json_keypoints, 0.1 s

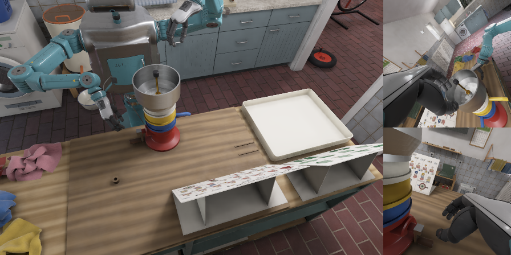R 550 -82 977, 15 44 -89, 98 -17 8, 34, tips 15 22 124, 24 71 126, 7 72 125. L 497 200 1314, 10 -14 -98, -56 81 -18, 37, tips 15 -21 124, 24 -73 125, 7 -73 125. Base. Camera 1237 5 1767, -58 21 -79, 30 95 4
{"right": {"points": [532.2, -134.1, 1084.1, 523.1, -77.4, 975.3, 576.1, -86.3, 979.6], "thumb": [14.9, 22.4, 124.1], "index": [23.5, 71.0, 125.6], "middle": [6.6, 71.6, 125.3]}, "left": {"points": [484.9, 217.7, 1432.5, 481.3, 223.3, 1309.4, 512.7, 177.3, 1319.3], "thumb": [15.4, -21.4, 124.3], "index": [23.7, -72.8, 124.9], "middle": [6.6, -73.1, 125.0]}, "base": [0.0, 0.0, 0.000]}

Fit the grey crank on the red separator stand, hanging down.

{"right": {"points": [532.6, -152.7, 1098.9, 523.2, -96.3, 990.0, 576.2, -105.3, 994.2], "thumb": [15.2, 22.6, 124.1], "index": [23.5, 70.9, 125.6], "middle": [6.6, 71.5, 125.3]}, "left": {"points": [485.0, 217.9, 1432.3, 481.4, 223.5, 1309.2, 512.7, 177.7, 1319.1], "thumb": [15.4, -21.5, 124.3], "index": [23.7, -72.9, 124.9], "middle": [6.6, -72.3, 124.9]}, "base": [0.1, 0.0, 0.000]}
